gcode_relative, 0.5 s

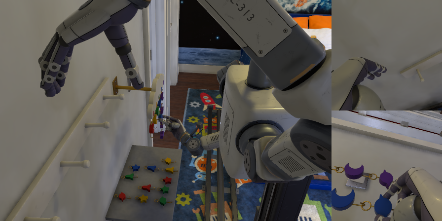R 336 -474 295, 90 -22 37, -15 -97 -22, 18, tips 15 23 124, 15 67 125, 7 45 63, -10 43 56, -22 41 51. L 414 368 921, 0 0 -100, -100 0 0, 96, tips 15 12 123, 21 -106 124, 4 -106 125, -13 -107 122, -28 -104 102. Base. Camera 310 763 1120, 1 -85 -53, -100 -1 0

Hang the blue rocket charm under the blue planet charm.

T1 G91 G1 X-29.0 Y6.5 Z-11.9 A0.5 B5.8 C0.5 S27.0
T1 M100 (thumb) -0.9 -5.0 0.1
T1 M100 (index) -0.1 10.2 0.3
T1 M100 (middle) 0.0 -1.8 6.8
T1 M100 (ring) 0.3 -0.6 5.5
T1 M100 (little) -0.7 -1.2 4.3
